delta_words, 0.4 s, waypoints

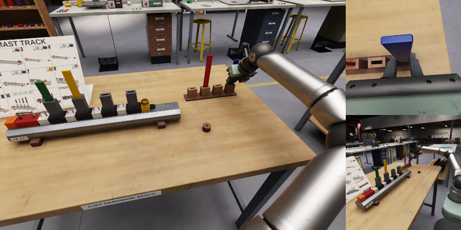R 280 403 717, -11 79 60, 98 -1 20, 24. Base. Head -10 41. Camera 1329, 0 66 76, 100 0 0

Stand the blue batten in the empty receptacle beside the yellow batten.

R up 4 away 1 close 10
